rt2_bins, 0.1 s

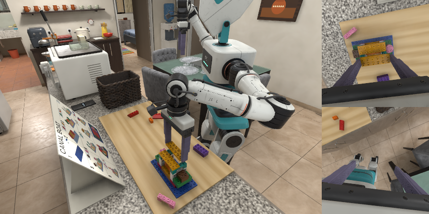R 275 -131 333, 0 0 -100, 0 -100 0, 128. L 366 514 129, 0 0 -100, 49 -87 0, 95. Base. Camera 416 982 601, 0 -85 -52, -100 2 -3

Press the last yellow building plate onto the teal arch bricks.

0 128 128 128 128 128 128 0 128 128 128 127 128 128 86 128 128 128
